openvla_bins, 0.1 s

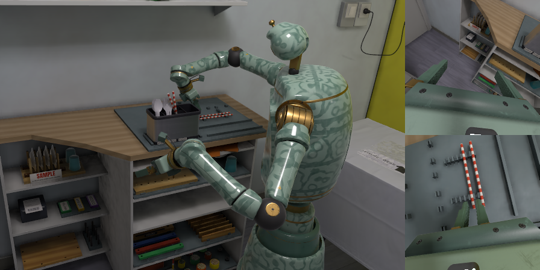R -25 -131 1971, 40 70 59, 47 40 -79, 17. L -171 110 1380, -68 26 69, 62 -30 73, 110. Base. Camera 782, 7 -91 -42

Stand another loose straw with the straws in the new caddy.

128 128 128 129 128 126 39 128 128 128 128 128 128 255 128 128 128
